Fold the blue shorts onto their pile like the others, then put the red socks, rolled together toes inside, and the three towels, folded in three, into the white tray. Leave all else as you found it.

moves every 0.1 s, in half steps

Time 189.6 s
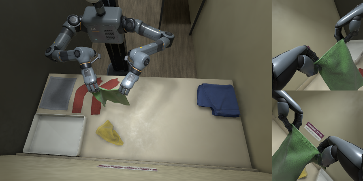C567 R436698337510593464523462410000t517548619i525559624m506558624r487553621e350704409 L477698333468591474540537584000t518458622i524443623m506449625r487451621e551701432

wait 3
Rt503517492i499483493m500493497
Rt502511496i499487495m500495498
Rt501504499i499491497m500497499
Rt501501500i499492497
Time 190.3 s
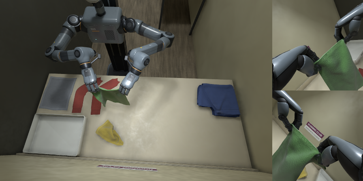C567 R436698337510593464524462410000t517548620i525560625m506558624r487553621e350704409 L477698333468591474540537584000t518458622i524443623m506449625r487451621e551701432

Rt501499501i499493498m500498499
Rt500497501i500495498
Rt500497502i500495499m500499500
Rt500497502i500496499
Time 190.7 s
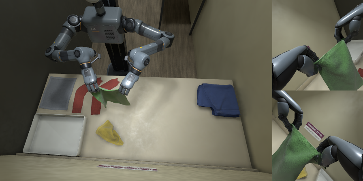C567 R436698337510593464524462410000t517543621i525559625m506558624r487553621e350704409 L477698333468591474540537584000t518458622i524443623m506449625r487451621e551701432

hold
Rr500499500
Rm500499500
R499500501
